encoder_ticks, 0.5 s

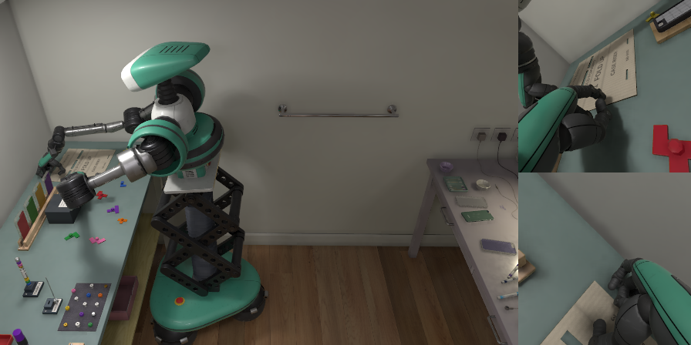R joints 54 10 -30 48 29 -61 3, 657 -147 1, -17 0 -99, 96 22 -17, 28, tips 16 17 107, 16 77 108, 6 43 74, -10 40 66, -22 39 60. L joints 79 27 -110 85 88 -12 -15, 487 -58 6, 8 -21 -97, -36 91 -22, 0, tips 33 -78 94, 29 -110 121, 5 -40 64, -10 -37 59, -22 -37 54. Torso joints 254. Base. Camera -362 1464 1322, 4 -79 -61, -100 -5 0
2660,2157,1702,2589,2378,1355,2079,28,16,17,107,16,77,108,6,43,74,-10,40,66,-22,39,60,2952,2356,797,3020,3054,1907,1878,0,33,-78,94,29,-110,121,5,-40,64,-10,-37,59,-22,-37,54,254,0,0,2048

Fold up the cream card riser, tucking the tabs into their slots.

2655,2159,1702,2594,2379,1349,2081,28,16,16,107,16,78,108,6,43,74,-10,40,66,-21,40,60,2921,2350,811,2992,3088,1911,1818,0,33,-78,95,29,-110,121,5,-40,64,-10,-37,58,-22,-37,55,254,0,0,2048
